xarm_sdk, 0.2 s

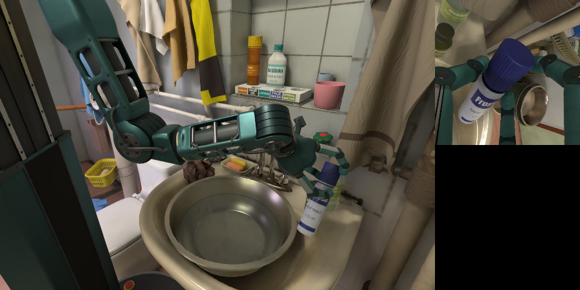R 597 -34 285, 79 2 -61, 23 -94 27, 49, tips 0 -33 156, 29 17 153, -28 16 152. Base. Camera 331 -455 577, 1 91 -42, 100 -2 -1
arm.set_servo_cartesian([597.2, -33.7, 285.2, 156.3, -48.3, 32.0])
arm.set_gripper_position(281)
arm.move_thumb(0.0, -32.7, 155.9)
arm.move_index(29.1, 16.8, 152.7)
arm.move_middle(-27.7, 16.0, 152.5)
base.move(0.0, 0.0, 0.0)

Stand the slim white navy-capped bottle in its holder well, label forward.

arm.set_servo_cartesian([591.5, 1.3, 326.2, 156.1, -48.6, 32.1])
arm.set_gripper_position(196)
arm.move_thumb(0.0, -13.7, 149.8)
arm.move_index(15.9, 8.8, 148.4)
arm.move_middle(-16.1, 9.0, 148.2)
